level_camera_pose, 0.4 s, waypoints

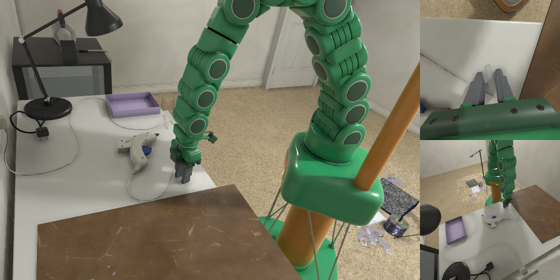R 4 616 715, 0 100 0, 65 0 -76, 24. Camera 1388, 8 54 84, 99 -15 0
R501654429500600500565500424024

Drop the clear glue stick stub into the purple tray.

R501654429500600500565500424000
